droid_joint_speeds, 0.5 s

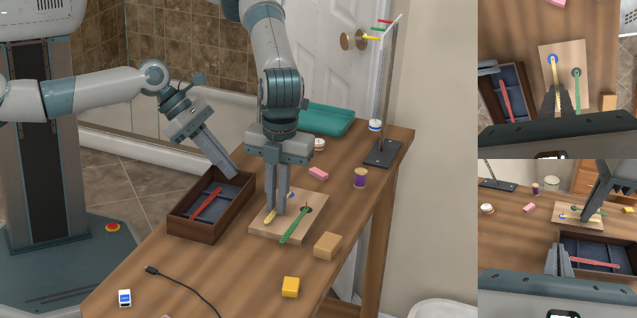R joints 61 -7 -81 81 -152 63 46, 641 303 38, 51 49 -71, 69 -72 0, 4. L joints 87 26 -106 44 100 -77 -30, 791 337 31, -2 2 -100, 73 68 0, 11. Torso joints 687. Camera 1903 -249 830, -80 36 -48, 40 92 2

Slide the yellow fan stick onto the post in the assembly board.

[0.00, 0.00, 0.00, 0.00, 0.00, 0.00, 0.00, 0.97, 0.00, 0.00, 0.00, -0.01, 0.00, 0.00, 0.00, 0.83, 0.000]
